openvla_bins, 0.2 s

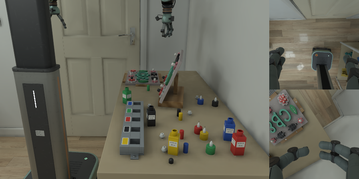R 206 -340 1514, 1 94 33, 55 -28 79, 19, tips 0 -18 130, 12 17 130, -12 17 131. L -599 -478 1767, 0 94 33, 99 3 -10, 126, tips 0 75 145, 12 -74 147, -12 -74 147. Base. Camera 420, 0 -94 -33

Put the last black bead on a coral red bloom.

128 128 129 128 128 128 38 128 128 128 128 128 128 128 128 128 127 128 129 128 128 128 255 128 128 128 128 128 128 128 128 128 122 125 125
